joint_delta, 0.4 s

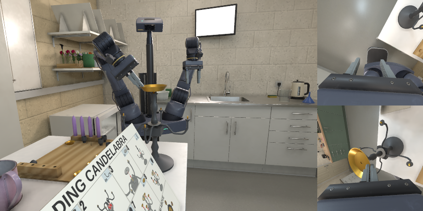R joints 2 28 9 59 13 82 18, 567 -152 1255, 16 61 -77, -20 -75 -63, 2. L joints -20 -11 8 103 -19 91 27, 304 197 1244, 12 0 -99, 0 -100 0, 60. Torso joints 573. Base. Camera 1343 -250 1330, -96 22 -20, 22 97 -1

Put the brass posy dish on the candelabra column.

R500501499502496500495498 B500500500
